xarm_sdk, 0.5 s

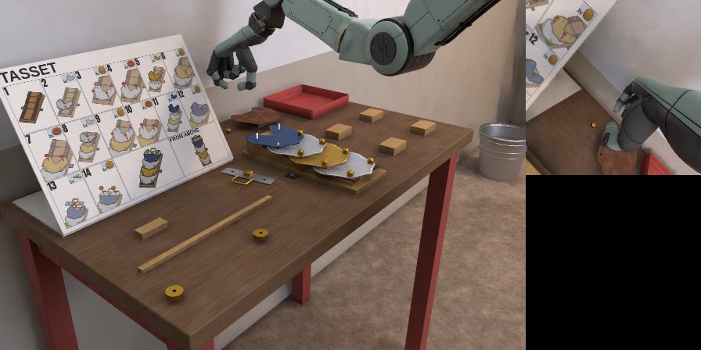R 806 35 914, 0 0 -100, 92 39 0, 14, tips 22 33 129, 23 79 131, 8 53 89, -13 48 80. Base. Camera -190 783 1277, 69 -58 -43, -65 -76 -1
arm.set_servo_cartesian([805.9, 35.3, 913.6, 180.0, -0.2, 112.9])
arm.set_gripper_position(101)
arm.move_thumb(22.2, 33.2, 129.0)
arm.move_index(23.2, 79.3, 130.6)
arm.move_middle(8.1, 52.6, 89.2)
arm.move_ring(-13.1, 48.2, 79.6)
base.move(0.0, 0.0, 0.0)

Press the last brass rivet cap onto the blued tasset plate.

arm.set_servo_cartesian([822.1, 38.9, 868.9, 179.7, 0.0, 109.9])
arm.set_gripper_position(89)
arm.move_thumb(22.1, 33.4, 127.7)
arm.move_index(23.2, 77.2, 130.5)
arm.move_middle(8.1, 52.5, 90.2)
arm.move_ring(-14.1, 48.2, 79.6)
base.move(0.1, 0.0, 0.0)
